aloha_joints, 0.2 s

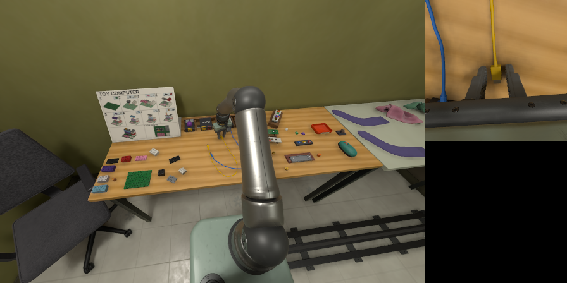R joints 2 53 4 83 -5 44 -15, 644 15 15, 0 0 -100, -33 94 0, 28. Torso joints 502. Base. Head -6 50. Camera 9 142 729, 64 -7 -77, -11 -99 0
[0.026, 0.925, 0.077, 1.450, -0.082, 0.766, -0.256, 0.26, 0.502, 0.000, 0.000, 0.000, -0.105, 0.874]

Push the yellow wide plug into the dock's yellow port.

[0.026, 0.929, 0.077, 1.449, -0.082, 0.763, -0.256, 0.26, 0.502, 0.000, 0.000, 0.000, -0.106, 0.874]
